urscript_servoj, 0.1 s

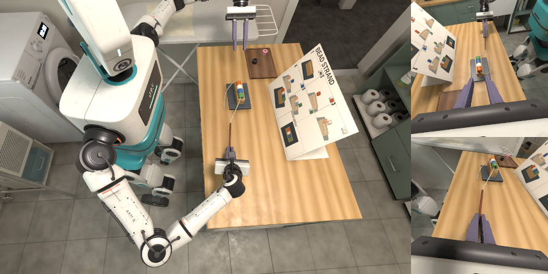R joints 52 43 -65 98 -77 58 -57, 440 -28 21, -6 76 -64, 100 8 0, 7. L joints 38 81 -23 80 -56 97 -76, 423 427 182, 14 -67 -73, -98 -21 1, 34. Torso joints 368. Base. Camera 381 -396 891, -6 43 -90, 99 15 1
servoj([0.9054, 0.7481, -1.1337, 1.7096, -1.3434, 1.0160, -1.0012]) # right
rq_move(241) # right
servoj([0.6694, 1.4151, -0.3994, 1.3920, -0.9848, 1.6909, -1.3298]) # left
rq_move(188) # left
set_torso([0.368])
set_base([0.000, 0.000, 0.0000])

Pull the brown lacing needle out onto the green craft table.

servoj([0.9027, 0.7496, -1.1339, 1.7072, -1.3420, 1.0168, -1.0074]) # right
rq_move(255) # right
set_base([0.000, 0.000, -0.0003])
